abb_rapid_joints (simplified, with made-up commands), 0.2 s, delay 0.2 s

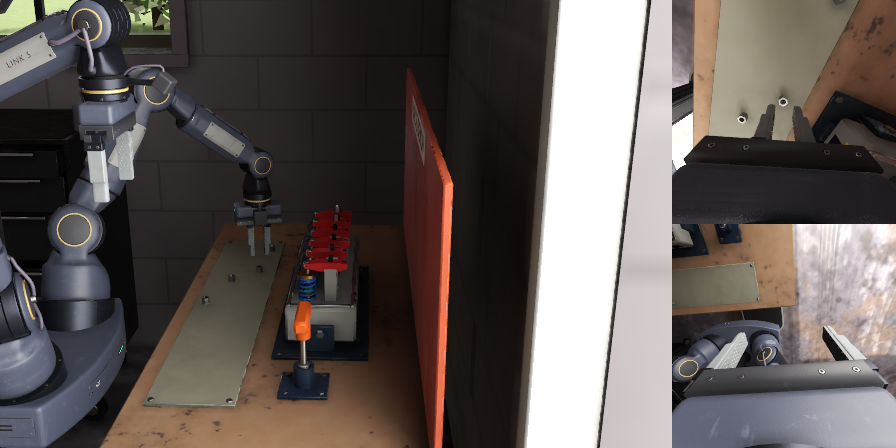R joints -114 15 -117 71 -8 114 -7, 309 -275 437, 0 0 -100, 0 -100 0, 110. L joints 14 25 -24 93 -8 52 74, 409 470 59, 0 0 -100, 96 28 0, 25. Torso joints 587. Base. Camera 672 -1368 738, -4 95 -32, 100 4 -1
T_ROB_R: MoveAbsJ [-114.0,14.8,-117.4,71.2,-7.6,114.1,-7.3], v10, fine, tool0;
T_ROB_R: g_MoveTo 110.0;
T_ROB_L: MoveAbsJ [14.5,25.1,-24.5,93.1,-7.7,52.1,74.4], v10, fine, tool0;
T_ROB_L: g_MoveTo 25.0;
Set_torso [587.1];
Set_base [0.0,0.0,0.0];

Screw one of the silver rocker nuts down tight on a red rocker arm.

T_ROB_R: MoveAbsJ [-114.1,14.8,-117.5,71.2,-7.6,114.2,-7.3], v10, fine, tool0;
T_ROB_L: MoveAbsJ [14.3,26.5,-25.9,93.6,-6.2,50.3,83.9], v30, fine, tool0;
Set_base [-0.1,0.0,0.0];
